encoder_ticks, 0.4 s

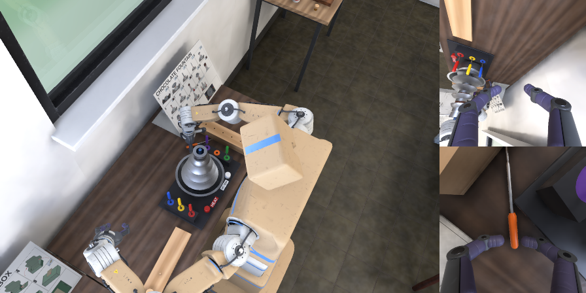R joints 76 -2 -121 28 -62 19 -6, 489 -197 3, 0 0 -100, -70 71 0, 26, tips 0 -22 130, 0 21 131. L joints 121 72 -113 94 -60 32 -27, 445 372 306, 32 -56 -77, 87 50 0, 39, tips 0 28 146, 0 -28 147. Torso joints 541. Base. Camera -38 592 1647, 21 -46 -87, -87 -49 5
2915,2024,671,2363,1347,2261,1980,26,0,-22,130,0,21,131,3425,2864,758,3113,1371,2416,1741,39,0,28,146,0,-28,147,541,0,0,2048

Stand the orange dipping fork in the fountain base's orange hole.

2903,2008,641,2329,1362,2289,1980,25,0,-22,130,0,21,131,3425,2864,758,3113,1371,2416,1741,39,0,28,146,0,-28,147,541,0,0,2048
